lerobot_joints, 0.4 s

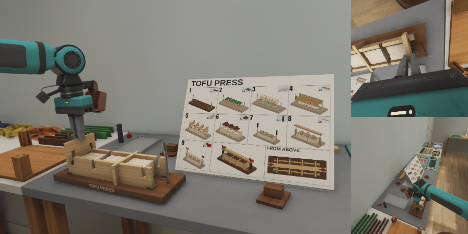R joints 7 -13 111 -1 82 -19, 516 -57 980, 0 -1 -100, -21 98 -1, 9. Base. Camera 126 -773 1185, 75 63 -22, 63 -77 -7
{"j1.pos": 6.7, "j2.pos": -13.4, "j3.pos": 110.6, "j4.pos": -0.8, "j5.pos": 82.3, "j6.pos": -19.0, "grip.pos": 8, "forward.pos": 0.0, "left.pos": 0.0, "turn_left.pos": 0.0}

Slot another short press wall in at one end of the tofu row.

{"j1.pos": 6.8, "j2.pos": -13.3, "j3.pos": 111.8, "j4.pos": -0.8, "j5.pos": 81.2, "j6.pos": -19.0, "grip.pos": 0, "forward.pos": 0.0, "left.pos": -0.1, "turn_left.pos": 0.0}
